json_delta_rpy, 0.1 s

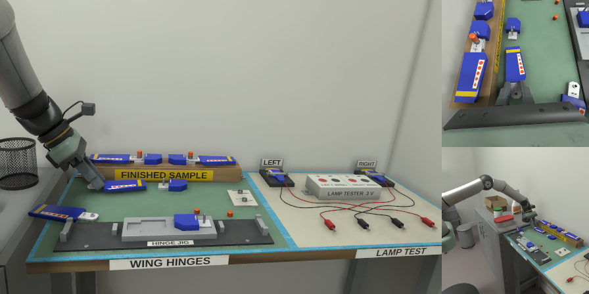R 721 -149 24, 6 -58 -81, -99 -10 0, 21. Base. Camera -27 -258 356, 93 -21 -30, -19 -98 9

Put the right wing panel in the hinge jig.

{"arm": {"position": {"x": -4.6, "y": -6.3, "z": 14.9}, "rotation": {"roll": 0.0, "pitch": 0.0, "yaw": -0.4}, "grip": 0.00}}
